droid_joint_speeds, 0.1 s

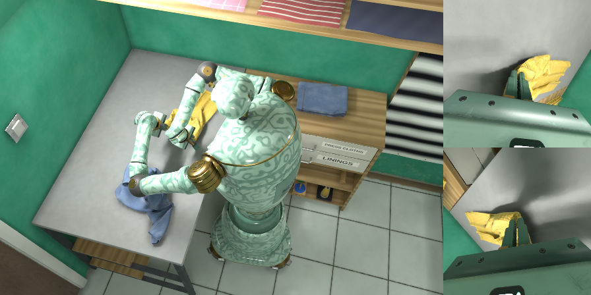R joints 116 -18 -119 91 -110 106 -121, 381 25 62, 13 -49 -86, -13 85 -51, 5. L joints 65 31 -59 101 98 -89 -82, 526 56 64, 13 -50 -86, 22 -83 52, 3. Torso joints 257. Base. Camera -374 668 1501, 36 -40 -84, -78 -63 -2

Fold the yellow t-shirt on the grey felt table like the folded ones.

[-0.26, -0.23, 0.01, -0.33, -0.28, 0.33, -0.15, 1.00, -0.23, 0.18, 0.12, 0.09, -0.04, 0.21, -0.26, 0.95, 0.006, 0.000, 0.000, 0.00]
